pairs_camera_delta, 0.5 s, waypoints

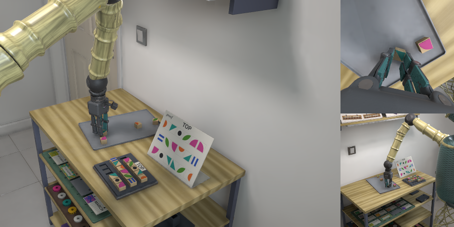R -314 69 1512, -4 88 48, -44 41 -80, 25. Base. Camera 825, 4 -88 -47

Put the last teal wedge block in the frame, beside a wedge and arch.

position x=+7 y=-31 z=-35 rotation rx=-0.2 ry=+1.7 rz=+0.9 grip=-10
